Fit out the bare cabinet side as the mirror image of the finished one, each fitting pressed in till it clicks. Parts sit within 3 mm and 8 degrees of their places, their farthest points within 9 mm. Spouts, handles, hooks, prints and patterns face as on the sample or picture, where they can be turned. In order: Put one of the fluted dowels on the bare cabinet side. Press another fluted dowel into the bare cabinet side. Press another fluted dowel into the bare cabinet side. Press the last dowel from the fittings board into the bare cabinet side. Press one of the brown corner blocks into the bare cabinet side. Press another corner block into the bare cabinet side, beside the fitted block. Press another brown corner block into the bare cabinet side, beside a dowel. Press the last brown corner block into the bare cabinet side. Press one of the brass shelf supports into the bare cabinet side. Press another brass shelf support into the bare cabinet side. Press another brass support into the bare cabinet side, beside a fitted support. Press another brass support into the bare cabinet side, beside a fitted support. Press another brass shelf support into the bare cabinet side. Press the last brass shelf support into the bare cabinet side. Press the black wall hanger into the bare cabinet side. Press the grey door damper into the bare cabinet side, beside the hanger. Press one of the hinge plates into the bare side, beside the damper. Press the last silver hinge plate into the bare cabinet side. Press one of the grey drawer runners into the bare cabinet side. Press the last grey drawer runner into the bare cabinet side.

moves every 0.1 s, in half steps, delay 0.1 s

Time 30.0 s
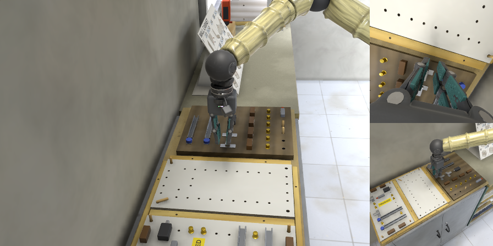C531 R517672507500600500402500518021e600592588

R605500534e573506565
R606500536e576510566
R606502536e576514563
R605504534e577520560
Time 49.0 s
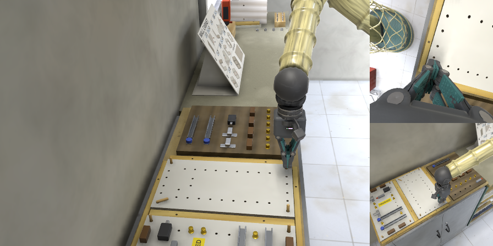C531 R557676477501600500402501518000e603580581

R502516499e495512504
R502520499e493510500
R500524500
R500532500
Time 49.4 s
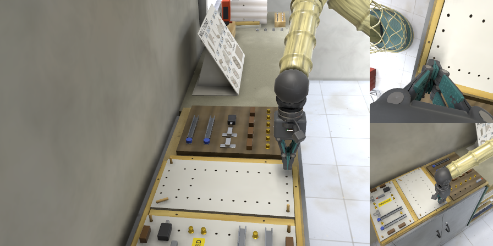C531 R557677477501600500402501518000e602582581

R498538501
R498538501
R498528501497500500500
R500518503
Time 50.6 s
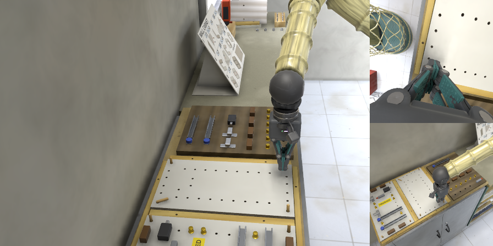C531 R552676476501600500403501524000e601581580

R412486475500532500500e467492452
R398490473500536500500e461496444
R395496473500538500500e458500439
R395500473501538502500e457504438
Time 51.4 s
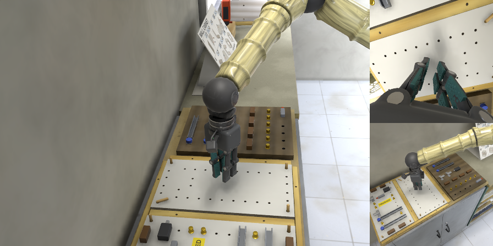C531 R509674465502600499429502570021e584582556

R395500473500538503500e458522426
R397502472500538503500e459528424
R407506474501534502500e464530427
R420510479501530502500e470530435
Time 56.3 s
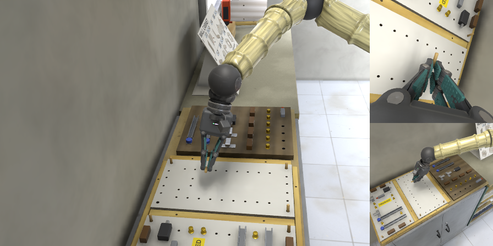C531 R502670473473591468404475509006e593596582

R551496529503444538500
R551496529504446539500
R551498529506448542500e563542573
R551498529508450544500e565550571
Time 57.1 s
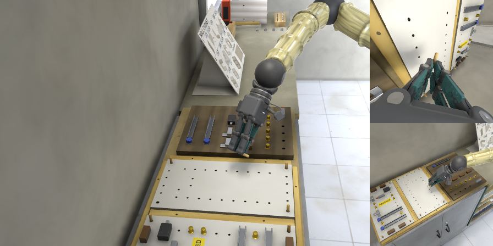C531 R525669486453570447459429443006e621614614

R551504529515460551500e577552550
R551506529516462553500
R551506529516464553500
R553508531516466555500
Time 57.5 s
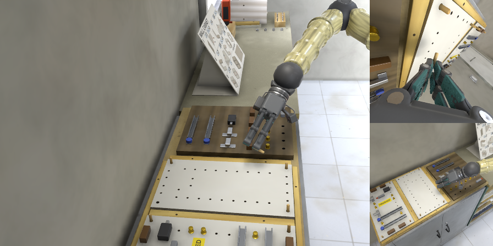C531 R537670493446556438508430429006e638625625

R553508531517468557500
R553510528520472557500
R553508528521474559500
R551510529520476557500
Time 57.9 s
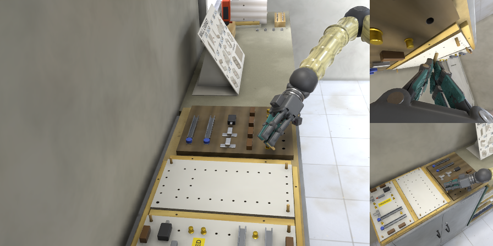C531 R548672499440540431551453428006e657635632

R546510526518482554500
R540508520516486548500
R528506514512490533500
R517504510508494521500
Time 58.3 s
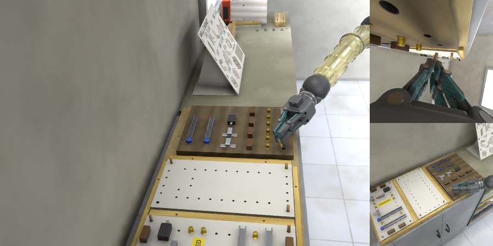C531 R559673505437525427573489433006e676645635

R507502502504496512500
R502500499
hold
hold
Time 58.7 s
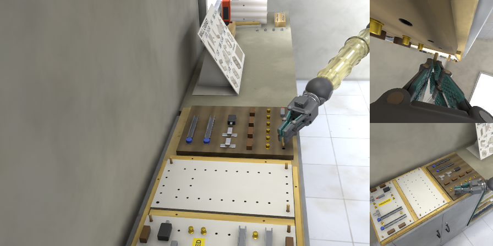C531 R561674507436521426576500435006e680648636

R502504496
R504510495
R503512498
R502512499
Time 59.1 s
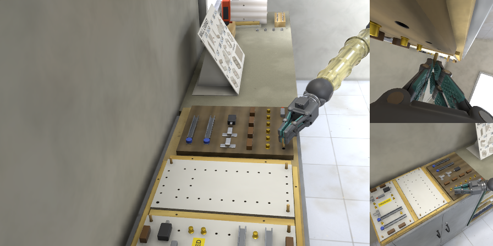C531 R561675506436521426576500435006e680648636

R502510499
R500510497
R499508498
R499506498
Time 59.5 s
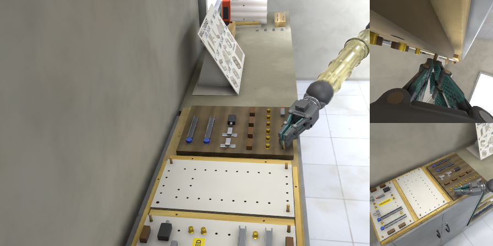C531 R562677506436521426576500435006e680648636

hold
hold
hold
R500500500
R500500500500500500510
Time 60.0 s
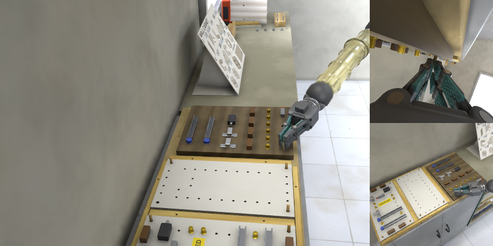C531 R562678506436521426576500435006e679648636

hold
hold
hold
hold
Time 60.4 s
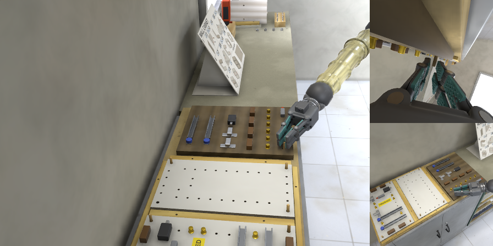C531 R562678506436521426576499435016e680648636

R502492499
R502484499
R500474500
R500470500502500499505
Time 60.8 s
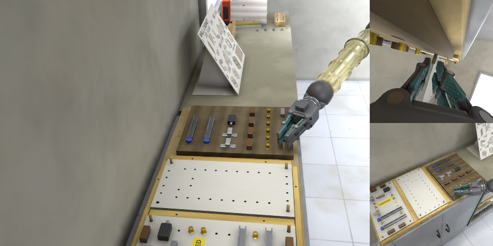C531 R562677506436521426576500435016e680648636

R500478497502502496500
R500490497503504490500
R499496498507506482500
R500496500511510474500
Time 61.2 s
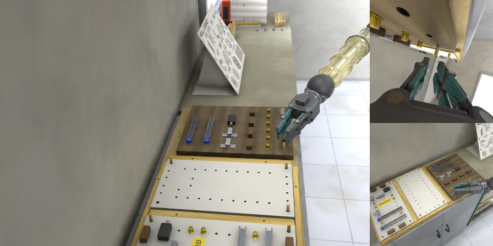C531 R562672506436524427575498434021e680647636

R500494500515512469500
R502492499515514467500
R502494499517516465500
R502496499519514466500
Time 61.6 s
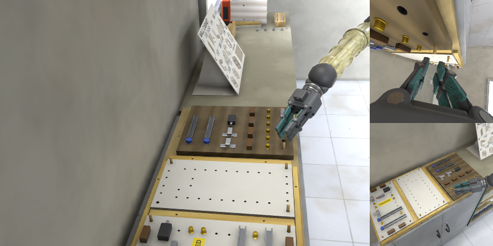C531 R562671506438545436567488427021e675643635

R502498499521514465500
R500498497521514465500e435444486
R500500497522512466500
R502504499522512466500
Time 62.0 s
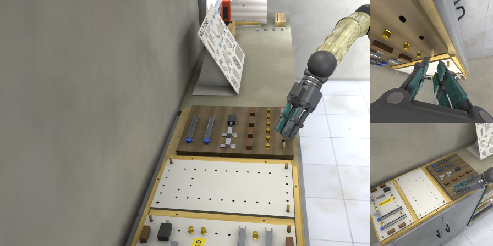C531 R562671507447569450555483418021e663632633

R502506499523512468500
R503508498523510468500
R502508499525508467500
R502510499525508467500
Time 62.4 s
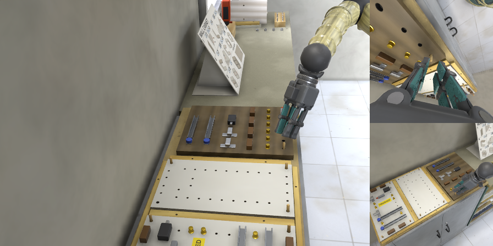C531 R563672507463587468544486411021e648618627

R503512498525508467500e426444453
R502512499526508468500e426450450
R502512499526506471500
R502512499521504475500
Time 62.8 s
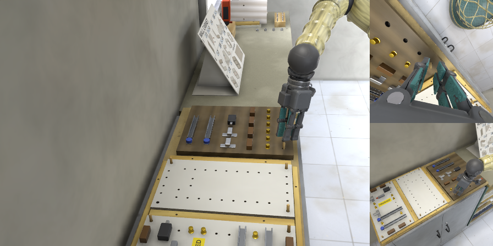C531 R564675507485598487536493407021e633606617

R502508499514502482500
R502504499509500488500
R502502499505500494500
hold
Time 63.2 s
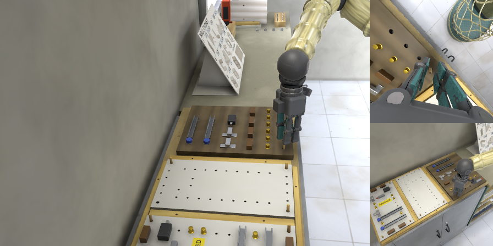C531 R564677507500600499534499406021e624600610

hold
hold
R503508500
R504516499501500502500
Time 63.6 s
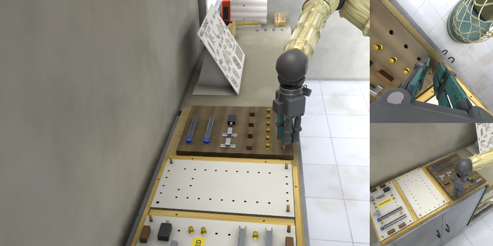C531 R564677507501600500534499406021e623599610

R504520499
R502520499
R500514500
R500510500
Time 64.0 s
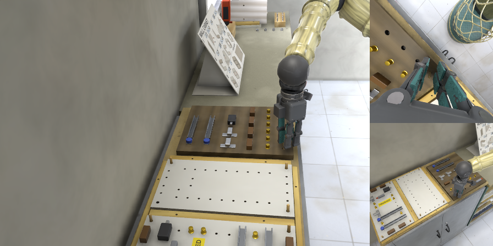C531 R565681507500600500534500406021e622600610

hold
R502502499500500500479
hold
hold
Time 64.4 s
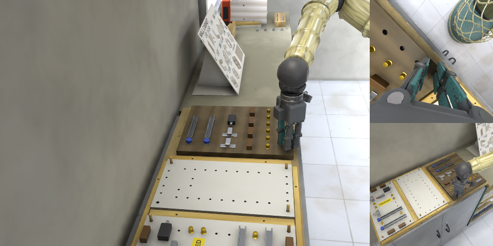C531 R565682507500600500534500406021e622600610

hold
hold
hold
R499496498
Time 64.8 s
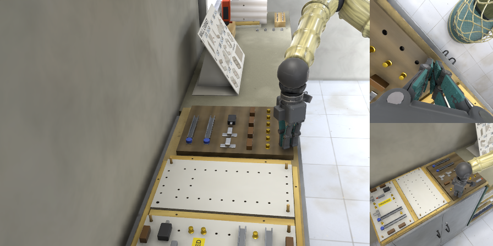C531 R565682507500600500534500406006e622601610

R499482498
R499466498e507494502
R495456496500504500500
R487456492500508500500
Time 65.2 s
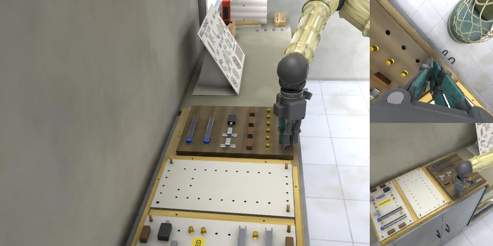C531 R565678507500600500534500406006e623600610

R469464481500518500500
R451474467500532500500
R428486456500544500500e444470444
R415494448500550500500e434472434
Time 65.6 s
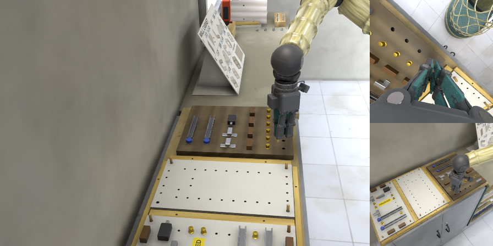C531 R558670503501600500519500402006e619594604

R408498446500554500500e432472428
R408498446500556503500e435476426
R410500445500556503500
R408500446500556503500
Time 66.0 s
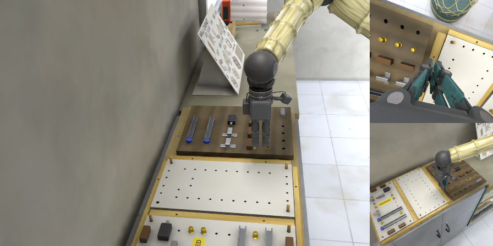C531 R538670492502600500479500402006e604588589

R408500446500556503500
R408500446500554503500e446492420
R408500446500554503500e445500419
R408500446498556501500e450498415
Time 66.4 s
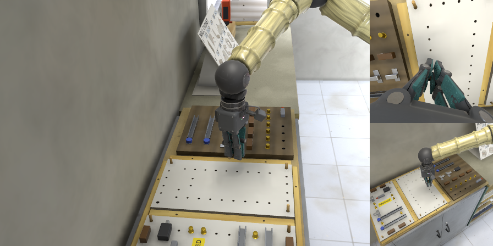C531 R518670480501600500441501419006e591584571

R408498446498556501500e452500411
R408498446501556502500e454506410
R409500448501556502500e454510407
R409502448501556502500e457514405
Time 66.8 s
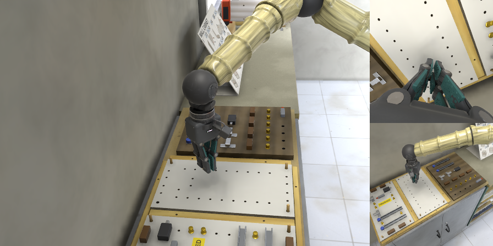C531 R498669469502600499413501451006e580585551

R408502446500556503500e459520401
R409506448500554503500e461530400
R418510453501548502500e464538407
R432516461501542502500
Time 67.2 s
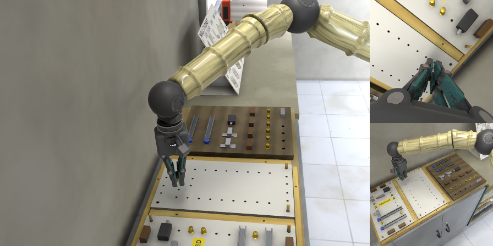C531 R477670457502600499400502491006e570590529

R449522471500532503500
R466526481500522503500
R481526491501512502500
R492522496
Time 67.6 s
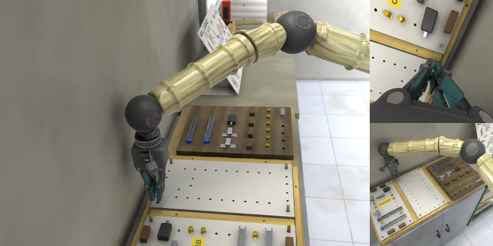C531 R466675450502600499401502516006e565598515

R497512500
hold
hold
hold
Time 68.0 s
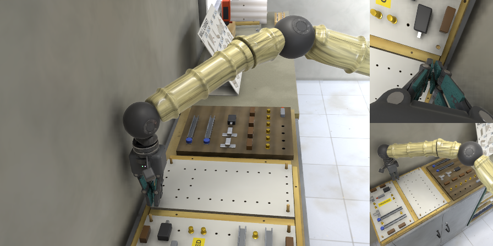C531 R464678450501600499402501518006e564600513

R500504500
R502506499500502500500
R502508499
R500508500
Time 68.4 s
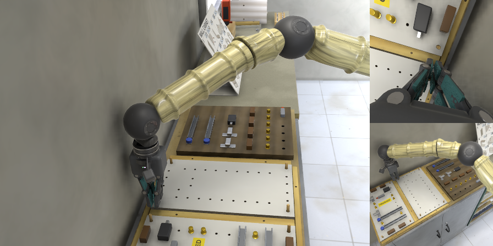C531 R464679449501600499402501518006e564600513

R500508500
R500510500
R500512500
R500516500
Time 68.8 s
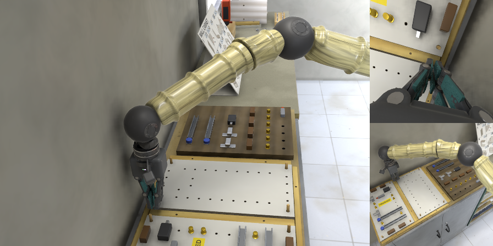C531 R464681450501600499402501519006e564601513

hold
R500514500
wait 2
R500510500500500500510
R500510500500500500509
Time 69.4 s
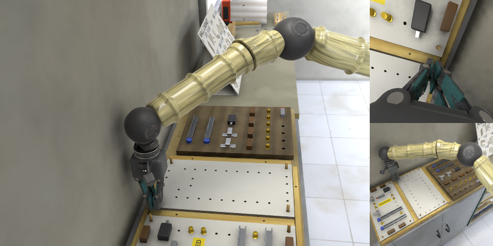C531 R464681449501600500402501518006e563601513

hold
hold
R503488500
R502474499
